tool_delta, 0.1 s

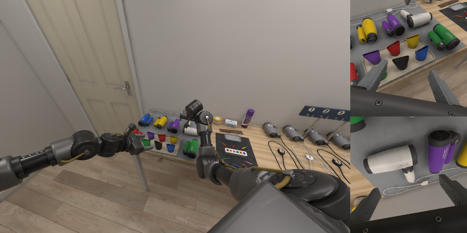R 100 507 652, -1 84 54, -97 -14 19, 110. L -154 482 436, 52 60 61, 64 20 -74, 77. Camera 643, 0 58 81, 100 0 0

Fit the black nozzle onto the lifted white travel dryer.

L499498514510506484500
